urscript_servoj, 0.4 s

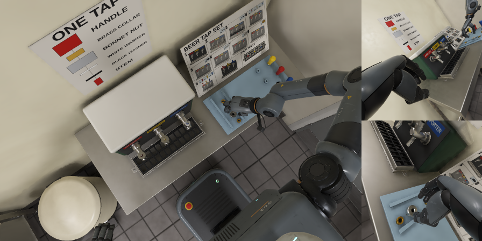R joints 44 84 -105 97 -94 -11 172, 378 -320 867, 1 0 -100, 87 49 1, 36, tips 17 21 123, 26 73 125, 6 73 125, -13 40 67. L joints -40 41 9 92 -48 58 68, 331 371 976, 37 -39 -84, -61 59 -53, 22, tips 17 -27 123, 25 -66 124, 6 -66 125, -14 -66 121. Torso joints 844. Base. Camera 316 44 2107, 15 -13 -98, -65 -76 0
servoj([0.7605, 1.4593, -1.8388, 1.6891, -1.6467, -0.1910, 3.0018]) # right
rq_move(159) # right
set_thumb([0.017, 0.021, 0.123]) # right
set_index([0.026, 0.073, 0.125]) # right
set_middle([0.006, 0.073, 0.125]) # right
set_ring([-0.013, 0.040, 0.067]) # right
servoj([-0.6917, 0.7163, 0.1541, 1.6116, -0.8446, 1.0125, 1.1930]) # left
rq_move(197) # left
set_thumb([0.017, -0.027, 0.123]) # left
set_index([0.025, -0.066, 0.124]) # left
set_middle([0.006, -0.066, 0.125]) # left
set_ring([-0.014, -0.066, 0.121]) # left
set_torso([0.844])
set_base([0.000, 0.000, 0.0000])

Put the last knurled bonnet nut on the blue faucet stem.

servoj([0.7515, 1.4334, -1.8413, 1.6601, -1.6523, -0.2022, 3.0097]) # right
set_thumb([0.017, 0.020, 0.123]) # right
servoj([-0.6919, 0.7163, 0.1544, 1.6127, -0.8450, 1.0118, 1.1938]) # left
rq_move(196) # left
set_base([0.000, 0.000, 0.0002])
